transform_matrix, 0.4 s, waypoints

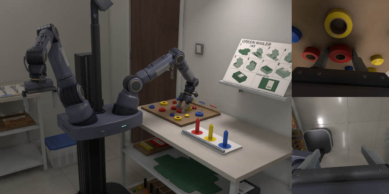R 281 -428 327, 0 0 -100, 0 -100 0, 110. L 57 624 35, -7 -40 -91, 99 -16 0, 59. Base. Camera 1526 -768 754, -77 56 -30, 59 81 1
right matrix: 1.000 0.000 -0.001 0.281 0.000 -1.000 0.000 -0.428 -0.001 0.000 -1.000 0.327; gripper: 0.110
left matrix: 0.147 0.987 -0.068 0.057 0.900 -0.162 -0.405 0.624 -0.411 -0.001 -0.912 0.035; gripper: 0.059
base: 0.000 0.000 0.000

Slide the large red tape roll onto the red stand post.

right matrix: 1.000 0.000 -0.001 0.281 0.000 -1.000 0.001 -0.429 -0.001 -0.001 -1.000 0.326
left matrix: 0.145 0.987 -0.065 0.059 0.902 -0.159 -0.401 0.623 -0.406 -0.001 -0.914 0.047; gripper: 0.047
base: 0.000 0.000 -0.001
